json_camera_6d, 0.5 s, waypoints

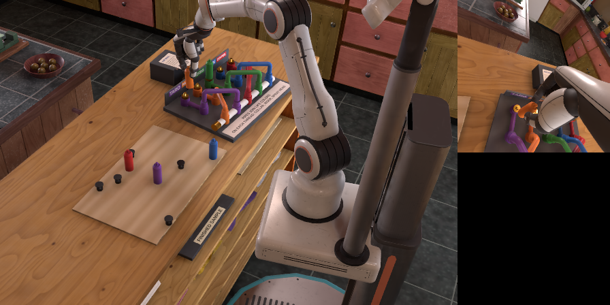R -140 -286 1963, 4 83 56, -59 -43 68, 10, tips 21 45 176, 22 88 177, 9 64 89, -14 60 80, -31 60 72. Base. Camera 1234, 5 -75 -65
{"arm": {"position": [-0.140, -0.286, 1.963], "rotation": [-0.809, 0.353, -0.470, -0.587, -0.432, 0.685], "gripper": 0.010, "thumb": [0.021, 0.045, 0.176], "index": [0.022, 0.088, 0.177], "middle": [0.009, 0.064, 0.089], "ring": [-0.014, 0.060, 0.080], "little": [-0.031, 0.060, 0.072]}, "base": [0.000, 0.000, 0.000]}

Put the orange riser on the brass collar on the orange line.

{"arm": {"position": [-0.114, -0.311, 2.021], "rotation": [-0.688, 0.452, -0.568, -0.725, -0.475, 0.499], "gripper": 0.000, "thumb": [0.023, 0.061, 0.171], "index": [0.025, 0.072, 0.173], "middle": [0.009, 0.064, 0.089], "ring": [-0.015, 0.060, 0.080], "little": [-0.030, 0.059, 0.072]}, "base": [0.000, 0.000, 0.000]}
